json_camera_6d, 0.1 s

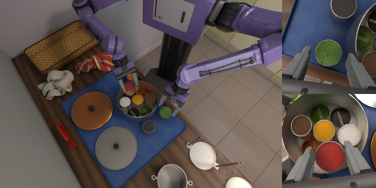R -54 -39 768, 26 78 57, -85 46 -24, 59. L 128 67 748, -27 70 67, -75 -58 31, 69. Base. Camera 774, 0 -47 -88
{"right": {"position": [-0.054, -0.039, 0.768], "rotation": [0.452, 0.423, -0.786, -0.852, 0.465, -0.240], "gripper": 0.059}, "left": {"position": [0.128, 0.067, 0.748], "rotation": [-0.605, 0.418, -0.678, -0.750, -0.584, 0.310], "gripper": 0.069}, "base": [0.000, 0.000, 0.000]}

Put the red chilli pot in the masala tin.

{"right": {"position": [-0.054, -0.024, 0.797], "rotation": [0.451, 0.422, -0.786, -0.853, 0.464, -0.240], "gripper": 0.046}, "left": {"position": [0.128, 0.075, 0.765], "rotation": [-0.605, 0.417, -0.678, -0.750, -0.585, 0.310], "gripper": 0.069}, "base": [0.000, 0.000, 0.000]}
